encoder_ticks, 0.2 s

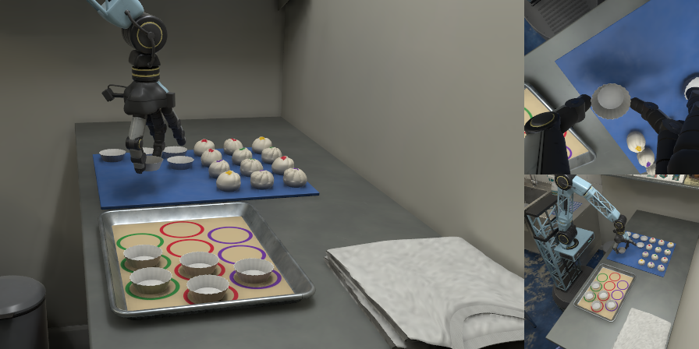R joints -6 8 5 126 1 44 -49, 530 93 92, 2 3 -100, 52 85 4, 62, tips 0 -45 176, 30 119 161, 0 41 178, -30 119 162. Torso joints 383. Base. Camera 367 -1397 523, 26 92 -30, 96 -27 3
1980,2141,2101,3485,2062,2551,1492,62,0,-45,176,30,119,161,0,41,178,-30,119,162,383,0,0,2048

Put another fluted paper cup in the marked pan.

2028,2153,2072,3468,2058,2556,1429,59,0,-44,176,30,119,161,0,39,178,-30,120,161,383,0,0,2048
